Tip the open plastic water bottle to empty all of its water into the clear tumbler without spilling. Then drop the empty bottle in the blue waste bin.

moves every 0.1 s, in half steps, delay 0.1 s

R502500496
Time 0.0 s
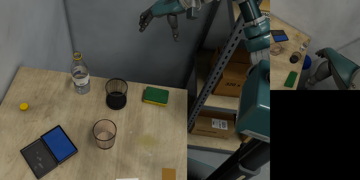C555 R527640404499600499406499534096t515488623i521606624m504606625r487607622l472604602e594617463

R500498496
R495498491497498501500
R489496486495492502500
R478494481490488502500e476524504
R466492478486486502500e465534504
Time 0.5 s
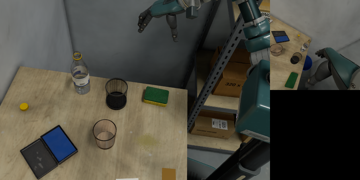C555 R526640403499600497405500532096t515488623i521606624m504606625r487607622l472604602e593618463

R456492475483482503500e461542504
R450490474479478503500e456550504
R444490478473478505500e454560505
R436490485470480508500e452570504
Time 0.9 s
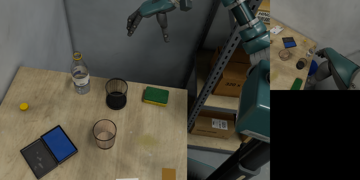C555 R517638398498599484402501519096t515488623i521606624m504606625r487607622l472604602e584626463

R428494493467480509500e451578501
R421500503464482510500e451586497
R416510518462486511500e457596497
R414524532462490511500e462604496
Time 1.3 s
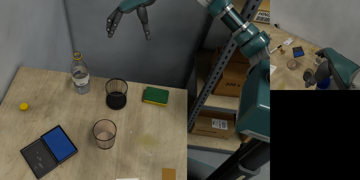C555 R501636397497592460400498504096t515488623i521606624m504606625r487607622l472604602e574642463

R411540549460496510500e467608491
R410558559461502508500e475608488
R415578568463506507500e483608485
R424594572467510504500e491606482
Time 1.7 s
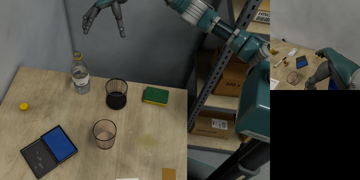C555 R481644407494576435400493501096t515488623i521606624m504606625r487607622l472604602e567665461

R433612577471512502500e496598480
R445622574473514501500e503594479
R457626568477516498500e508584479
R470626559480516495500e508572479
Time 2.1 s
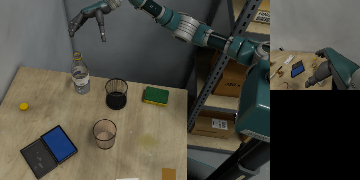C555 R465667423487559420401492511096t515488623i521606624m504606625r487607622l472604602e566686457

R480616548485516495500e511562481
R489600537488514497500e511550485
R496580527493510497500e508536488
R500556518495506497500e504520491
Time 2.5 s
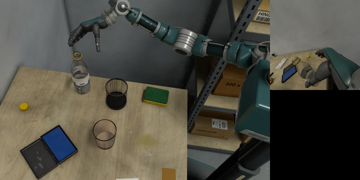C555 R459692435479549415403498522096t515488623i521606624m504606625r487607622l472604602e569701454

R501530507e501508494
R503508499500502500500
hold
R502496496
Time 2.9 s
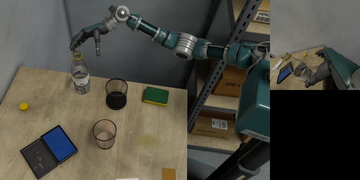C555 R459700438478547414403500525096t515488623i521606624m504606625r487607622l472604602e570705452

hold
R501500494t500501500i500499500r500499500l500499501
R498506486t500506502i500497501m500498500
R495514473t500501500i500499500m500499500
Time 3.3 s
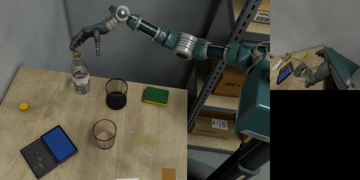C555 R459700438477547415403500526096t515488623i521605624m504606625r487607622l472604602e570705452

R488524455m500499500
R483530437t500501500i500497500m500496500r500496500l500499501
R483532428i500498501l500498501e493506486
R485530429t500506501i500494501l500499501e496500494
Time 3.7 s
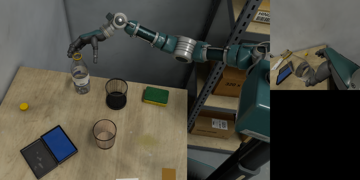C555 R456705429477547415403500525096t515490623i521603625m504604625r488605622l472603603e569707448

R488524441m500495500r500495500l500496502
R491520449t500506501i500497500m500499500r500494500l500496502
R492518456t500510502i500496501m500498501r500494500
R493514463t500513502i500495501m500497501r500496500l500496502
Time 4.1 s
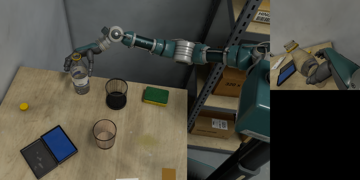C555 R452711417477547415403500526087t515496625i521597626m504599625r488598622l472598605e568708446

R496508471t500516501i500492501m500495500l500498501
R498506481t500513500i500494500
R501502489i500495500m500497499r500498500l500499500
Rt500507499i500495500m500496500r500496500l500497501
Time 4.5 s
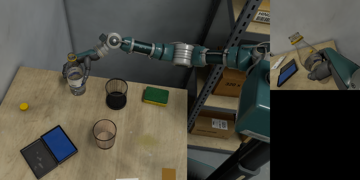C555 R451714411477547415403500526066t515512626i521590627m504595626r488594622l472595607e567709443

Rt500507499i500494500m500496500r500495500l500497501
Ri500493500m500496500r500495500l500497501
Rt500509498i500492499m500495499r500495500l500496501
Rt500511498i500492499m500495500r500498500l500495501
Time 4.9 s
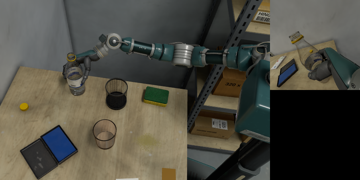C555 R451714411477547415403500526061t516513626i521588626m504592625r488590622l472592608e567709443

Rt500513498i500492499m500494500r500498500l500495501
Rt500516498i500491500m500493500l500495500
Ri500490500l500495500
Rr500498500
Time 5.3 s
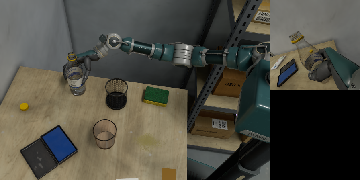C555 R451714411477547415403500526059t516513625i521585625m504589625r488589621l472585609e567709443

hold
hold
R504498495
R505496494
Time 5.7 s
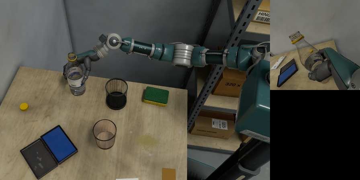C555 R451714411477547415403500526058t516513625i521585626m504588625r488588621l472582609e567709443

hold
hold
R504490497
R504478497e495484511
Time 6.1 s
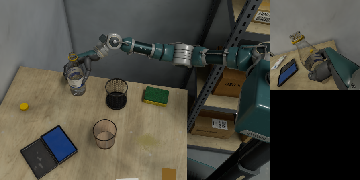C555 R451714410477547415403500526058t515513625i521584626m504588625r488588621l472582609e567710443

R504458495e495472520
R510440494501500498500
R518420486500498496500
R525410481500494491500
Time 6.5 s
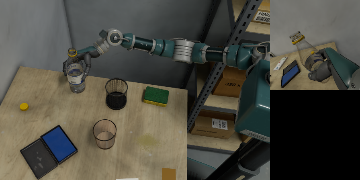C555 R452706410478547415403500526058t515513625i521584626m504588625r488588621l472582609e567706447

R537408473499490484500
R548414468499488478500t502517497i499492499
R558424461499488473500
R568434455499486473500
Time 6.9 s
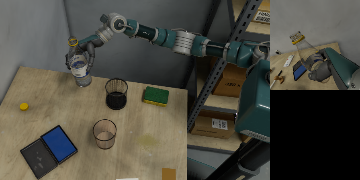C555 R459687405488549413403511520058t515513625i521584626m504588625r488588621l472582609e565696451

R575448449499486473500
R581460445499486473500e495484502
R584472444499486473500
R585484441499486473500
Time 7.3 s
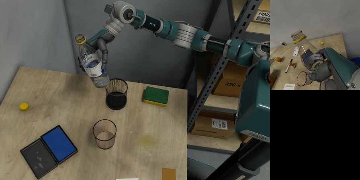C555 R476675395506549413406531511058t516513624i521585625m504588625r487588621l472582609e564690454

R585494441499484473500t500516498i500491500m500494499
R587504442498484472500
R585516441498486472500
R585526441499486473500
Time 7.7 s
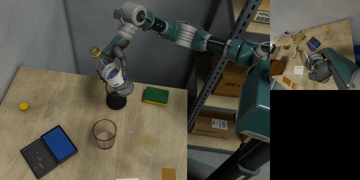C555 R495674383525545414413549501058t515513624i521585625m504588625r487588621l472582609e565690454

R583538442499484473500e504536486
R578548446498484472500
R570560449498484471500
R563568455498484471500
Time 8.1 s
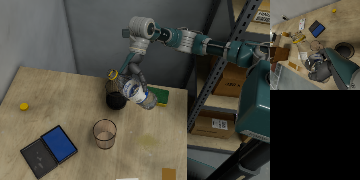C555 R513681372542537417425566492058t515513624i521585625m504588625r487588621l472582609e566697452

R553574463498486472500
R538576471499488475500
R524566482500490480500
R512554488501490485500
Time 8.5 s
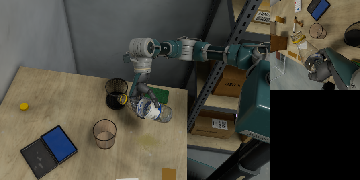C555 R525697364557526422441579484058t515513624i521585625m504588625r487589621l472582609e569707450

R506538492501494489500
R503524495501496494500
R504510497
hold
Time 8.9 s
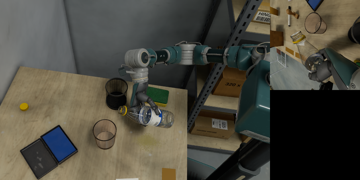C555 R526705363563521425449584481058t515513624i521585625m504588625r487589621l472582609e571711448

hold
hold
hold
hold
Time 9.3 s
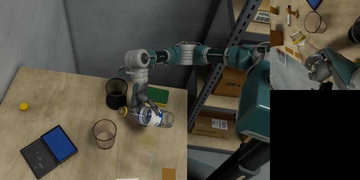C555 R527706363563521425449584481058t515513624i521585625m504588625r487589621l472582609e571711448

R499500497
hold
hold
Rt502515498
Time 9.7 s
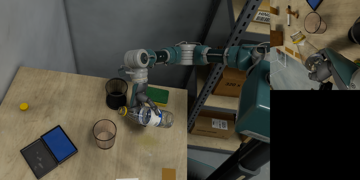C555 R526706363563521425449584481058t515513624i521585625m504588625r487589621l472582609e571711448

hold
R502500496501500498500
R500502496502502496500
R497502492502502492500
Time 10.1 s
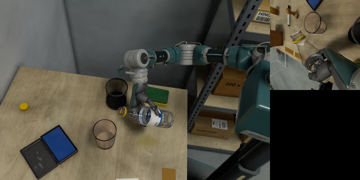C555 R526706363563521425450584481058t515513624i521585625m504588625r487588621l472582609e571711448

R496506489502502486500
R494510484502504481500e489492490
R494510480502506477500e486482496
R494508480502506477500e486478498
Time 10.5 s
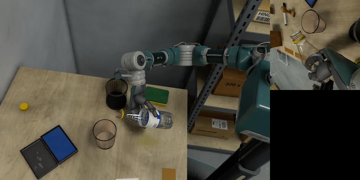C555 R525707361563516424458589483058t516513624i521585625m504588625r487588621l472582609e569710446

R496508480502504477500e484476497
R496508480501504474500e485486489
R495502482502504477500
R496500485503504479500
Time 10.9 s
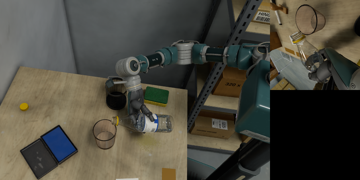C555 R524709358562505422474596485058t516513624i521585625m504588625r487588621l472582609e566706445

R497498488503504484500
R499496493502502486500
R500494496502502490500
R500494496502502492500
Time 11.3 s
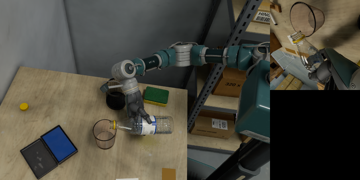C555 R522708356560498420487598487058t516513624i521585625m504588625r487588621l472582609e564706442

R500496496502500492500t500515498
R500496496501500494500t500516498i500489500m500491500r500497500
R501496494501500494500l501499500
R502496496501502494500e494486504
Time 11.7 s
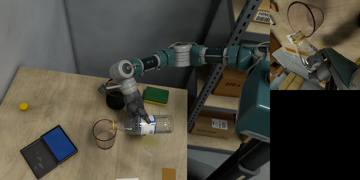C555 R522707355560495420493599488058t516513624i521585625m504588625r487588621l472582609e563705441

R502496496503502495500e494480508
R501494498503502495500e494484504
R500494496501500494500e495490497
R500496496501500494500
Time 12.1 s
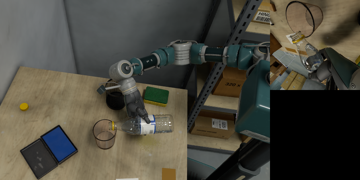C555 R522706355559493419497599489058t516513624i521584626m504587626r487587621l473581609e563702442

R503494495501502494500
R503494495501502494500
R502494496501500494500
R500494496503500495500
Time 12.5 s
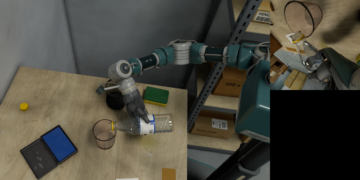C555 R522705354557490419502599490058t516513624i521584626m504587626r487587621l473581609e562702442

R500494496503502495500
R502494496501502494500
R502494496501500494500
R500494496501500494500
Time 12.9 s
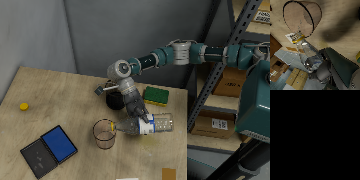C555 R521704354556488418507599490058t516513625i521584626m504587626r487587621l473581609e561701441

R501494494501502494500
R501494494501502494500
R500494496503500495500
R500494496503500495500
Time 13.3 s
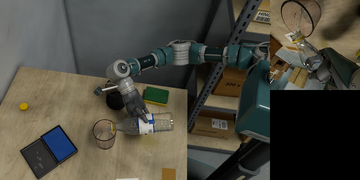C555 R521703354555486418511599491058t516513625i521584626m504587626r487587621l473581609e561701440

R500494496501502494500
R500494496501502494500
R499494497501500494500
R500494496501500494500
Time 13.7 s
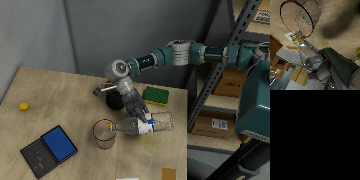C555 R520701353554484417516598492058t516513625i521584626m504587626r487587621l473581609e560700439

R500494496501502494500
R500494496503502495500e495486502
R500494496503500495500e493480501
R497494496501500494500e494482499
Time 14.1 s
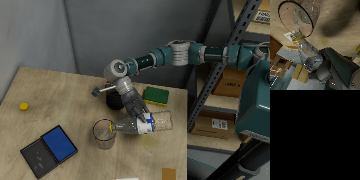C555 R520700353552482417521598492058t516513625i521584626m504587626r487587621l473581609e559699439

R497494496501502494500e495488497
R498492495501502494500
R498492495501502494500
R498492495502502492500
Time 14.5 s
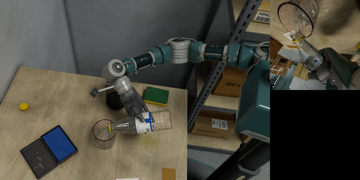C555 R519699353551480416526596493058t516513625i521584626m504587626r487587621l473581609e558696439

R495490496502502490500
R494490495501500489500
R494490493501500489500
R494490493501502489500
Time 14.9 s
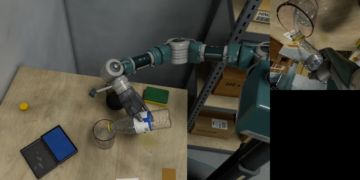C555 R517697352548477416532594493058t516513625i521584626m504587626r487587621l473581609e557695437

R494488495501502489500
R491488496501502487500
R489486495502504486500
R490486493501504487500
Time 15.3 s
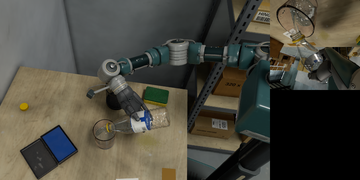C555 R515694351545474415541591493058t516513625i521584626m504587626r487587621l473581609e556694434

R492490494501502489500
R495492496502500492500
hold
hold
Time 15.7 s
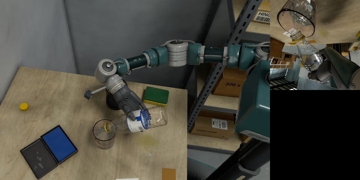C555 R513692351541471414548587494058t516512625i521584626m504587626r487587621l473581609e555693432

hold
hold
hold
hold
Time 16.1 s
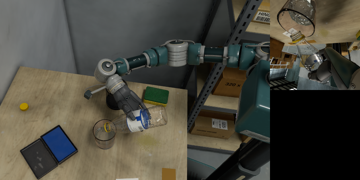C555 R513692351541471414548587494058t516512625i521584626m504587626r487587621l473581609e555692431

hold
hold
hold
hold
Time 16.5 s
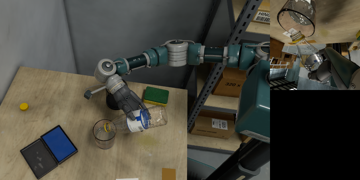C555 R513692351541471414548587494058t516512625i521584626m504587626r487587621l473581609e555692432

hold
hold
hold
R504494502500502504500
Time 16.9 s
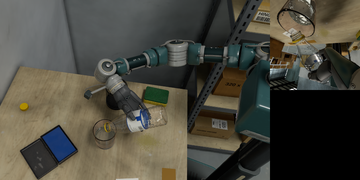C555 R513692351541471414548587494058t516512625i521584626m504587626r487587621l473581609e555692432

R501488507500502509500
R497476521501502516500
R488468534504504524500
R476462555508506530500e500444538
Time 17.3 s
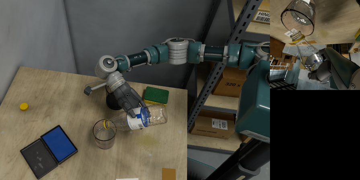C555 R512689353542474413542590494058t516512625i521584626m504587626r487587621l473581609e555691434

R466464572511506532500e501428540
R457468586516506532500
R451476590519508531500
R448484591521508530500
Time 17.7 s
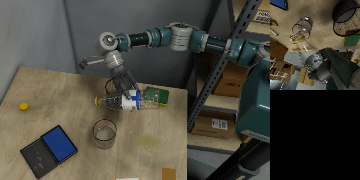C555 R505683368542491410520598500058t516512625i521584626m504587626r487587621l473581609e556678443

R448492591523508531500
R451500590524510529500
R451508590523510526500
R451516590525510527500
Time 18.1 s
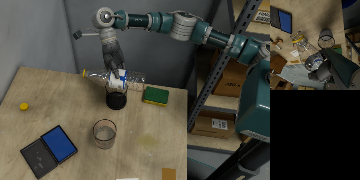C555 R493682389536515408498599515058t516512625i521584626m504587626r487587621l473581609e557667446

R453524586525510527500
R454530584526510525500
R456536583528510524500
R460542581528512524500
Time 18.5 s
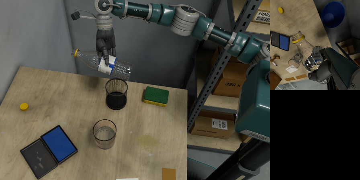C555 R482687409524537410482593533058t516512625i521584626m504587626r487587621l473581609e558662447

R461548579526512524500
R463554578526512524500
R465560574528512524500
R469564571528512524500
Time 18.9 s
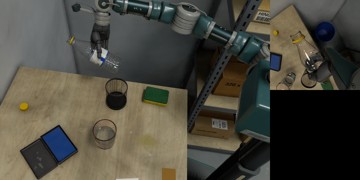C555 R472698428508557418470580552058t516512625i521583626m504587626r487587621l473581609e559663450

R469566570526512524500
R473570567527512522500
R475574563527512522500
R478578560527514522500
